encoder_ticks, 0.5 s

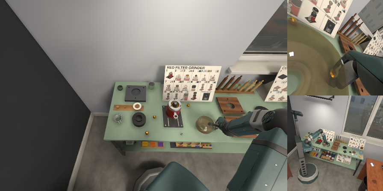R joints -12 57 106 -20 0, 601 134 16, 0 0 -100, 98 21 0, 19, tips 15 23 124, 15 71 125, 6 43 74. Torso joints 719. Base. Head 49 54. Camera -12 228 861, 38 44 -81, 76 -65 0
1907,2701,3252,1819,2049,19,15,23,124,15,71,125,6,43,74,719,0,0,2048,2610,2667

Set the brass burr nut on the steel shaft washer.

1907,2702,3252,1818,2050,11,15,28,124,15,64,126,6,44,74,719,0,0,2048,2610,2667
